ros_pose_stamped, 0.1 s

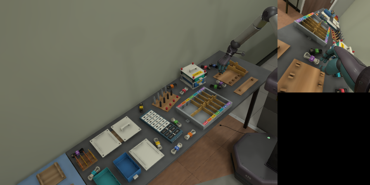R 536 2 104, 1 7 -100, 8 99 7, 14, tips 15 33 125, 24 62 125, 6 61 125, -10 40 65, -22 39 59. Base. Camera -277 1386 1298, 63 -41 -66, -63 -77 -12
pose: {position: {x: 0.5360, y: 0.0019, z: 0.1038}, orientation: {x: 0.042, y: 0.999, z: 0.035, w: 0.002}}
gripper: {position: 0.0138}
thumb: {thumb_x: 0.0146, thumb_y: 0.0325, thumb_z: 0.1247}
index: {index_x: 0.0236, index_y: 0.0615, index_z: 0.1254}
middle: {middle_x: 0.0059, middle_y: 0.0612, middle_z: 0.1250}
ring: {ring_x: -0.0101, ring_y: 0.0397, ring_z: 0.0654}
little: {little_x: -0.0217, little_y: 0.0394, little_z: 0.0595}
base: {forward: 0.0000, left: 0.0000, turn_left: 0.000}

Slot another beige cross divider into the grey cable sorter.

pose: {position: {x: 0.5474, y: -0.0725, z: 0.1041}, orientation: {x: 0.041, y: 0.999, z: 0.035, w: 0.001}}
gripper: {position: 0.0140}
index: {index_x: 0.0228, index_y: 0.0619, index_z: 0.1254}
middle: {middle_x: 0.0060, middle_y: 0.0613, middle_z: 0.1258}
ring: {ring_x: -0.0101, ring_y: 0.0397, ring_z: 0.0655}
little: {little_x: -0.0214, little_y: 0.0393, little_z: 0.0588}
base: {forward: -0.0001, left: 0.0000, turn_left: 0.000}
